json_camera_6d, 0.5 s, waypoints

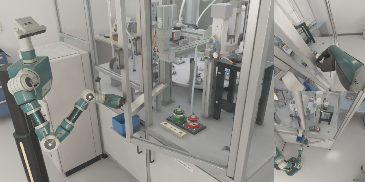R -83 53 1530, 48 11 87, 85 18 -49, 0, tips 15 44 123, 18 53 125, 7 44 68, -10 41 60, -22 41 55. Base. Camera 1034, -5 -90 -43
{"arm": {"position": [-0.083, 0.053, 1.530], "rotation": [0.209, -0.978, 0.011, 0.852, 0.176, -0.494], "gripper": 0.000, "thumb": [0.015, 0.044, 0.123], "index": [0.018, 0.053, 0.125], "middle": [0.007, 0.044, 0.068], "ring": [-0.010, 0.041, 0.060], "little": [-0.022, 0.041, 0.055]}, "base": [0.000, 0.000, 0.000]}

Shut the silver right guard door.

{"arm": {"position": [-0.008, 0.003, 1.624], "rotation": [0.209, -0.978, 0.010, 0.853, 0.177, -0.492], "gripper": 0.000, "thumb": [0.016, 0.052, 0.120], "index": [0.019, 0.044, 0.122], "middle": [0.007, 0.044, 0.063], "ring": [-0.010, 0.043, 0.056], "little": [-0.022, 0.043, 0.050]}, "base": [0.000, 0.000, 0.000]}
